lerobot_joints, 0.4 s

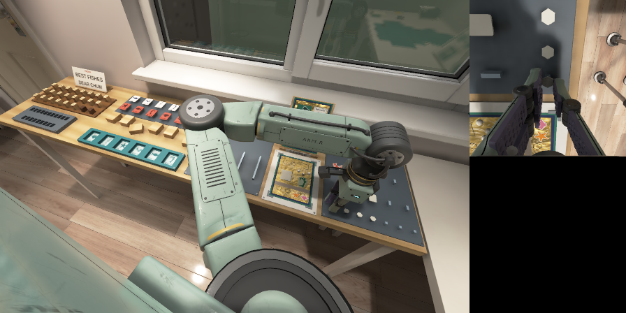R joints -49 93 85 130 -95 -92 0, 578 -100 33, 0 0 -100, -99 -15 0, 13. Torso joints 577. Base. Camera 224 36 548, 56 30 -77, 46 -89 0
{"j1.pos": -49.3, "j2.pos": 92.6, "j3.pos": 84.9, "j4.pos": 130.1, "j5.pos": -95.3, "j6.pos": -92.2, "j7.pos": 0.3, "grip.pos": 11, "t1.pos": 577.2, "forward.pos": 0.0, "left.pos": 0.0, "turn_left.pos": 0.0}

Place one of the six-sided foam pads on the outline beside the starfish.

{"j1.pos": -56.0, "j2.pos": 93.6, "j3.pos": 81.7, "j4.pos": 131.5, "j5.pos": -98.1, "j6.pos": -93.8, "j7.pos": 5.3, "grip.pos": 9, "t1.pos": 577.8, "forward.pos": -0.1, "left.pos": 0.1, "turn_left.pos": 0.0}
